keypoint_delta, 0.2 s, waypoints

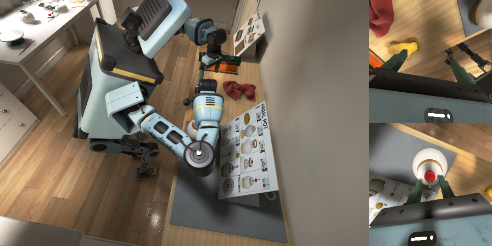R 118 689 534, 1 100 0, -40 0 92, 42. L 168 616 793, -1 100 0, -77 -1 -64, 110. Base. Camera 853, 4 81 59, 100 -5 0

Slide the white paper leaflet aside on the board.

R521476505505500504492500497 L500500500 B500500500
